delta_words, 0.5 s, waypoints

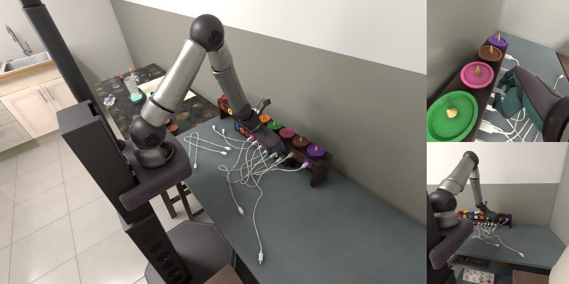R 190 699 730, 34 92 21, 53 0 -85, 2, tips 16 35 106, 18 58 108, 6 45 63, -10 43 56, -22 42 51. Base. Camera 801, -9 65 75, 99 13 0

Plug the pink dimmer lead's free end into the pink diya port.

R left 2 tipaway 0 open 6t500495500i500504500m500500500r500500500l501500500 B500500500
